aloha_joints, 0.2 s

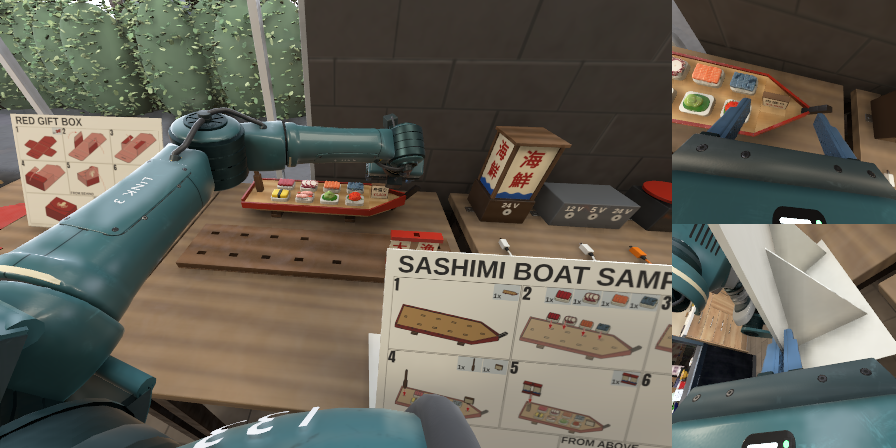R joints -47 116 16 82 -13 101 -96, 337 -363 907, -47 77 -44, 83 21 -51, 3. L joints 96 15 -100 72 -129 71 80, 685 93 906, 71 17 -69, 24 -97 0, 89. Torso joints 278. Base. Head 20 40. Camera 110 29 1217, 73 26 -64, 34 -94 0
[1.667, 0.269, -1.747, 1.256, -2.243, 1.232, 1.404, 0.81, -0.821, 2.031, 0.282, 1.432, -0.230, 1.767, -1.671, 0.03, 0.278, 0.000, 0.000, 0.000, 0.346, 0.691]

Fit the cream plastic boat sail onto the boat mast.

[1.691, 0.269, -1.713, 1.391, -2.181, 1.362, 1.471, 1.00, -0.825, 2.031, 0.283, 1.429, -0.225, 1.772, -1.672, 0.00, 0.279, 0.000, 0.000, 0.000, 0.345, 0.690]
